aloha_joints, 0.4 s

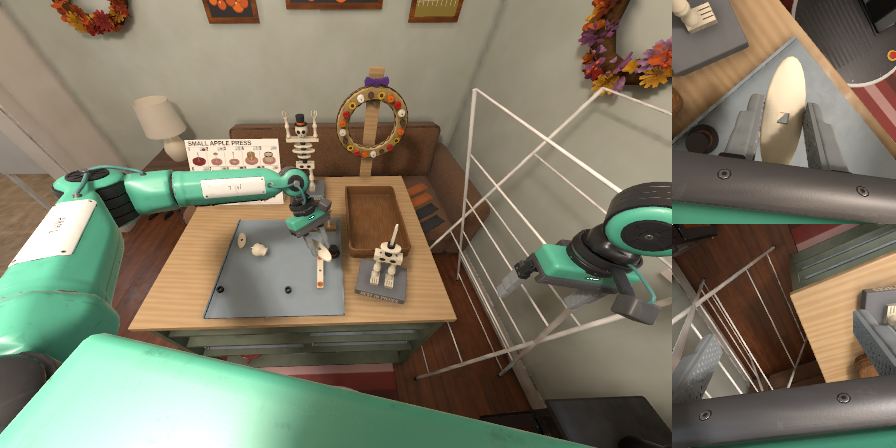R joints -23 123 18 136 107 -63 54, 389 -324 345, 0 0 -100, 0 100 0, 110. L joints 81 44 -94 103 -72 72 -74, 511 134 219, -29 -36 -89, -79 61 1, 33. Torso joints 730. Base. Head 11 47. Camera 133 14 747, 67 13 -73, 19 -98 0
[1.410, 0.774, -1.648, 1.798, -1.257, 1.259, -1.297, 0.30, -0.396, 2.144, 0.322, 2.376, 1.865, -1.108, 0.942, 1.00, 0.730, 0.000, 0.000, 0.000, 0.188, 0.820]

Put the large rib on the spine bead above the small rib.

[1.493, 0.660, -1.617, 1.843, -1.297, 1.160, -0.861, 0.19, -0.397, 2.144, 0.321, 2.377, 1.864, -1.107, 0.942, 1.00, 0.731, 0.000, 0.000, 0.000, 0.187, 0.820]
